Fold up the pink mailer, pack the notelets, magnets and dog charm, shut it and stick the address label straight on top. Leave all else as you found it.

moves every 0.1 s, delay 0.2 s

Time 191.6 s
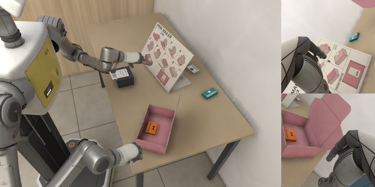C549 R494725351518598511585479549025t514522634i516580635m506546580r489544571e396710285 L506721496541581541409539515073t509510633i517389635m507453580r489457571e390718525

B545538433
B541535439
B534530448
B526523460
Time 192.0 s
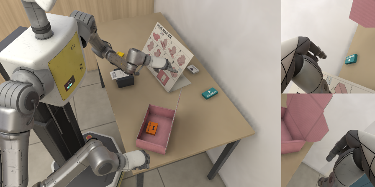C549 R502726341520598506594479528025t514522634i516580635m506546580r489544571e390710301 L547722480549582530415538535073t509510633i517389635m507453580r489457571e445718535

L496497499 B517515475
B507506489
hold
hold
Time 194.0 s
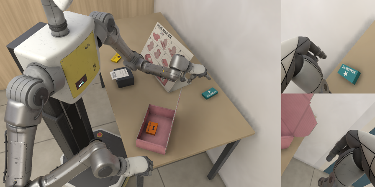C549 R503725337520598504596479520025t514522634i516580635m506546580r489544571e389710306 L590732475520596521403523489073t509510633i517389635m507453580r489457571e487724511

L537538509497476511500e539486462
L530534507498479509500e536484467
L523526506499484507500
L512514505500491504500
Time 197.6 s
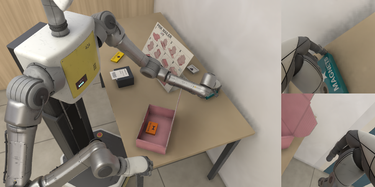C549 R503725337520598504596479520025t514522634i516580635m506546580r489544571e389710306 L615768482489598516417500444081t508515631i525382633m507453580r489457571e514714485

hold
hold
Lt502488503i491509503
Lt502487503i491511503
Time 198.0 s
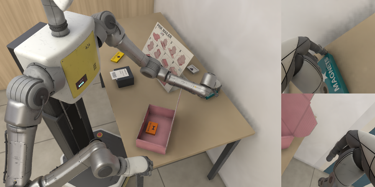C549 R503725337520598504596479520025t514522634i516580635m506546580r489544571e389710306 L615768482489598516417500444081t508515631i525382633m507453580r489457571e514714485

hold
Lt500496501i499502500
Lt500489502i500506502m500500498r500500498
Lt500483503i501511503m500500496r500500497
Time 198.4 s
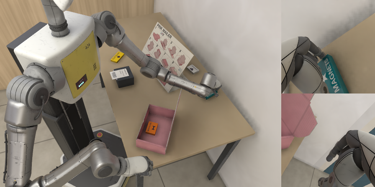C549 R503725337520598504596479520025t514522634i516580635m506546580r489544571e389710306 L615768482490598516417500444070t509508633i517391635m507453580r489457571e514714485

Lt500481503i501513503r500500497
Lt499483502m500500497r500500497
Lt499484502i500514503m500500497r500500497
Lt498484502m500500497r500500497
Lt498484502m500500497r500500497
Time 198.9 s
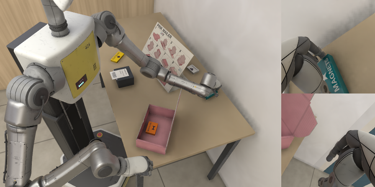C549 R503725337520598504596479520025t514522634i516580635m506546580r489544571e389710306 L615768482489598516417500444067t509505634i518391636m507453576r489457568e514714485

Lt498484502m500500497r500499497
Lt498484502m500500497r500499497
Lt498484502i500513503m500500497
Lt497484502m500499497r500499498
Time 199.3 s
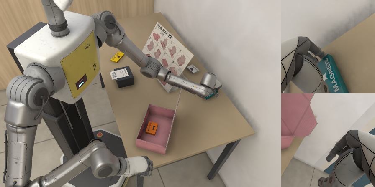C549 R503725337520598504596479520025t514522634i516580635m506546580r489544571e389710306 L615768482489598516417500444067t509505634i518392636m507453572r489456564e514714485

Lt497484502
Lt497484502r500499499
L499495500t497483502r500498499
L499487500t496483502
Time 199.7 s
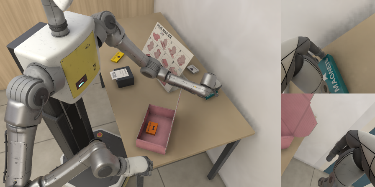C549 R503725337520598504596479520025t514522634i516580635m506546580r489544571e389710306 L615768482489598516417500444068t509506634i518392636m507452568r489455561e514714485

L499481501t496483502
L499479501t496483502
L499483501t496483501
L499491500t496483501
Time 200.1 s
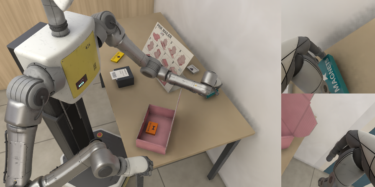C549 R503725337520598504596479520025t514522634i516580635m506546580r489544571e389710306 L615763481490598516417500444068t509506634i518392636m507452568r489453560e514714486

Lt496483501
Lt495483502
Lt495483502
L499494500500501500500t495483502i500512503
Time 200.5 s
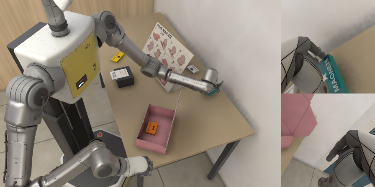C549 R503725337520598504596479520025t514522634i516580635m506546580r489544571e389710306 L615759482489598516417500444067t509505633i518392636m507452568r489453560e514714486

L498486500t495483502
L492477498500506498500t495483501
L482470494501515496500t495482501
L473465491501523495500t495482501e473514531
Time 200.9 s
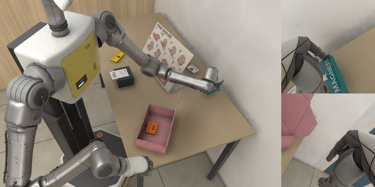C549 R503725337520598504596479520025t514522634i516580635m506546580r489544571e389710306 L615755481490598516416500446068t509506634i519393636m507452568r489453560e514714486

L468463489501527494500t495483502e471512536
L467464489501528493500t495483502e471509536
L467465489501528493500t495482502e474504536
L465469488501526496500t495482502i500510502
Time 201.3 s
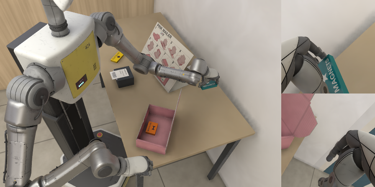C549 R503725337520598505596479520025t514522634i516580635m506546580r489544571e389710306 L604740477506598519403510478068t509507633i519393636m507452568r489453560e503720498

L461477489501523499500t495482502
L457484490501520500500t495482502
L454489490501517502500t499492500i498504500
L453491489501516504500t499496500i498501500
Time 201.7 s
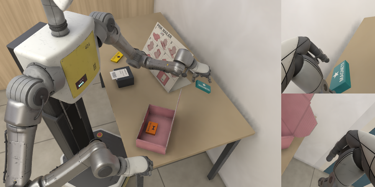C549 R503725337520598505596479520025t514522634i516580635m506546580r489544571e389710306 L586728471519597516403516518047t511492636i519406639m507452568r489453560e489721516

L462494491501512503500t499510498i498485497m500501512r500504511
L481497496500506502500t499508498i499485496
L495500500t499505498
Lt500498499i499499498
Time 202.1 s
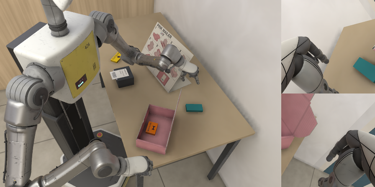C549 R503725337521598504596479520025t514522634i516580635m506546580r489544571e389710306 L572725468519597515407513534051t511494635i517400638m507453575r489456566e483721521

Lt501495500i500504500
Lt501494500i500506500
Lt501495500i500506500
Lt501496500i500505500
